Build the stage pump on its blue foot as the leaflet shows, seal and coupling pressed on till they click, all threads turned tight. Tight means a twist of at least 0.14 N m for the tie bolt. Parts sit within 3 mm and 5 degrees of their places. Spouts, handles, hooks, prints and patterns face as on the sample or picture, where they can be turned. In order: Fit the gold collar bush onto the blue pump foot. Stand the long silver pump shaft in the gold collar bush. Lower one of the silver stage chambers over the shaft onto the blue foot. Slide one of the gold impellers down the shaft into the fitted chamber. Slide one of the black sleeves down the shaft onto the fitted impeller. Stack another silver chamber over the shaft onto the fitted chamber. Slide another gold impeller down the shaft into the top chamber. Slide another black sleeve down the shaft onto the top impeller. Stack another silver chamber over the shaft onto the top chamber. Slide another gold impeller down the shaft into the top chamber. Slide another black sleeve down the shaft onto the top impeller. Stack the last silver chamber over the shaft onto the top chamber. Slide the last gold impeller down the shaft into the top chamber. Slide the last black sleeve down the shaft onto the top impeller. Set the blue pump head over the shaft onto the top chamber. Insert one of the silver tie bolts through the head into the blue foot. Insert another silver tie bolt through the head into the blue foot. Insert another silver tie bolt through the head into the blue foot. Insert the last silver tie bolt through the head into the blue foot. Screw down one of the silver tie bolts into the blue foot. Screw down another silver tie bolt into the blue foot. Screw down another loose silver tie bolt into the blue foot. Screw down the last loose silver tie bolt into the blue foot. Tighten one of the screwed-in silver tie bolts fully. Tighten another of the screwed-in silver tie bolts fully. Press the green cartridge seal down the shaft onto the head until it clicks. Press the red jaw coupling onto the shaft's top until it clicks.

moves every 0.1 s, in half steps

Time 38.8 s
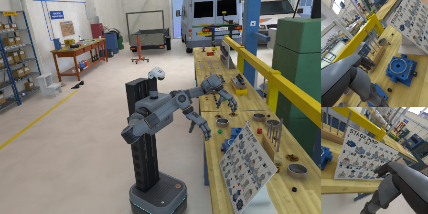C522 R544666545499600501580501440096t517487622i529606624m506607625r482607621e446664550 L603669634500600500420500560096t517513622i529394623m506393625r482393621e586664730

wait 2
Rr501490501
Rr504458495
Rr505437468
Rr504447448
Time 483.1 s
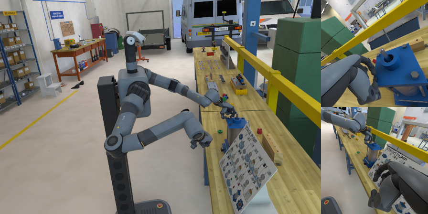C522 R536663509477591535583500556010t517528607i526565608m506544575r487540567e442639479 L602677613507600503412507454009t518471607i525437609m506456574r487460566e515633668

L500500500503402499500t500495500i500504500
L497500501503440499500i500505500e513492429
L497498501501482498500t499500500i500505500
L499498502500502500500t500498498i500504498m500500499r500500499
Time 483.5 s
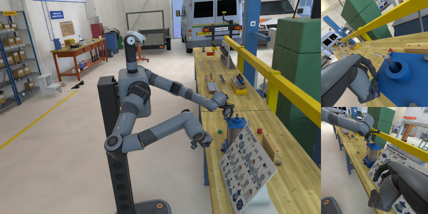C522 R537663508476591535583500556010t517528607i526565608m506544575r487540567e442638479 L602677613505600506441508420002t518468608i525442609m506456575r487460567e518633654

L499500502500512500500m500500498r500500498
L502500501500544500500t501496499i500504498
L503500502500580500500m500500498r500500498
L503502502500596500500t501496499i500504499m500500498r500500498e476492604
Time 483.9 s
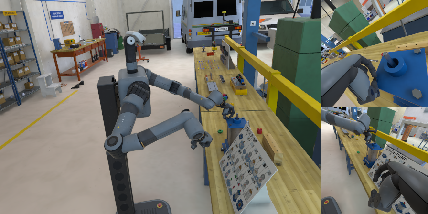C522 R536663509476591535583500556010t517528607i526565608m506544575r487540567e442638479 L602677613507600504418508443001t517468607i525444609m506456573r487460565e516633664

L503502502500600500500
L503502502499600502500t500499499i500501499m500500501r500500501
L504502500500592500500t500501500i500499500e480472567
L502500501500560500500t500502500i500498500
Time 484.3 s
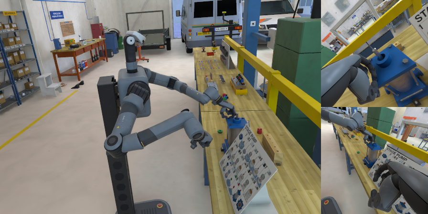C522 R536663509477591535583500556010t517528607i526565608m506544575r487540567e442638479 L603677613508600500401508510002t517468607i525444608m506456572r487460564e512629681

L499498502498518499500t500502500i500497500
L497500501497462501500t500503500i500497500
L496500500500416500500t500504500i501494500m500500501
L496498495500398500500t500502500r500500501e526524420
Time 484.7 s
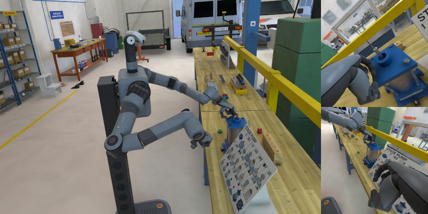C522 R537663509476591535583500556010t517528607i526565608m506544575r487540567e442638479 L602677614507600500401507490007t517471607i525440609m506456573r487460565e512631678

L498498496501396498500t500497500i500503500m500500502r500500502
L498500499503394499500i499505500
L498502499502402501500t500496500
L498500499503440499500t500497500i500504500
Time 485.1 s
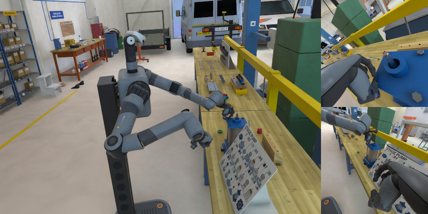C522 R537663509476591535583500556010t517528607i526565608m506544575r487540567e442638479 L602677613505600505434507425003t517468607i525442609m506456575r487460567e517634656

L497498501503482499500t500497500i500499500
L498500503500502500500i500499500
L499500502500512500500t500499500e501496519
L502500504500544500500t501498499i500505498m500500499r500500499
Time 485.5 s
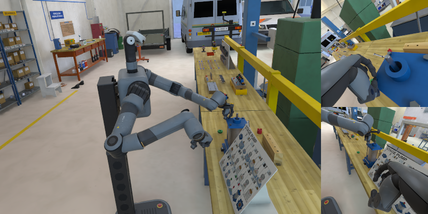C522 R536663509477591535583500556010t517528607i526565608m506544575r487540567e442638479 L602677613505600506437508422001t517466607i525441609m506456575r487460567e518633654

L505500503500580500500t500498499m500500498r500500498
L503502502500596500500e476492604
L503502502500600500500i500503499
L503502502499600502500t501499500i500501500m500500501r500500501
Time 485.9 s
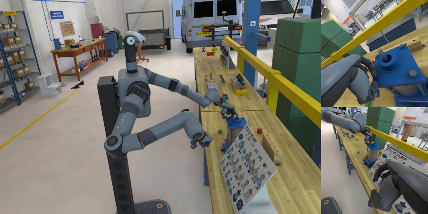C522 R536663509477591535583500556010t517528607i526565608m506544575r487540567e442639479 L603677613508600503403508476002t517468607i525443609m506456573r487460565e514631674

L503502502499592502500t501500500i500499500
L502500501498560499500t500501500i500498500e488478541
L499498502498518499500t499502500i500497500
L499498502498462499500t499503500i500496500
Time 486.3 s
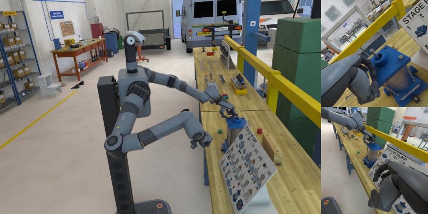C522 R537663509476591535583500556010t517528607i526565608m506544575r487540567e442638479 L603677613508600499402508519003t517468607i525441609m506456574r487460566e511628683

L496500500500418500500t500504500i501494500
L496498495500398500500e526524420
L498498496501394498500t500496500i500503500m500500501r500500501
L499500497501394498500
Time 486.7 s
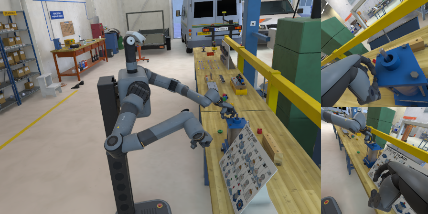C522 R536663509477591535583500556010t517528607i526565608m506544575r487540567e442639479 L602677613507600503412508454008t517471607i525437609m506456574r487460566e515633668

L498502499500402500500t500496500
L497500501502440501500t500497500i499505500
L499500502503482499500t501499499i500502499m500500499r500500499
L499500502503502499500t501498499i500503499m500500498r500500498
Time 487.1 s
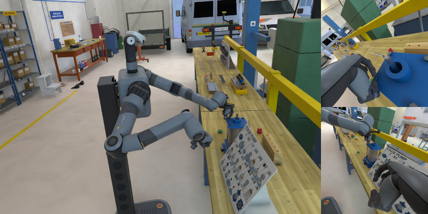C522 R537663508476591535583500556010t517528607i526565608m506544575r487540567e442638479 L602677613505600506441508420002t517467608i525442609m506456575r487460567e518633653

L499500502500512500500t501496498i500503498e502494517
L502500501500546500500m500500498r500500498
L503500502500580500500
L503502502500596500500i500504498
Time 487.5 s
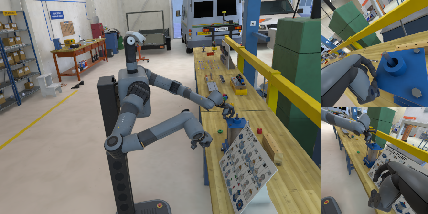C522 R536663509476591535583500556010t517528607i526565608m506544575r487540567e442639479 L602677613507600505418508443002t517467607i525442609m506456573r487460564e516633664

L503502502499598502500i500503499m500500499e474484596
L503502502499600502500t500499500i500501500m500501500
L504500500500594500500t500501500i500499500m500500501
L502500501498560499500i500498500m500500501
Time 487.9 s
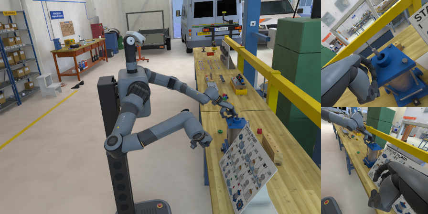C522 R536663509477591535583500556010t517528607i526565608m506544575r487540567e442639479 L603677613507600500401507510002t517468607i525442609m506456572r487460564e512629681

L501498503498524499500t500502500i500497500
Lt500503500i501497500
L500498500500502500500t500504500i501495500r500500501
Lm500500501r500500502
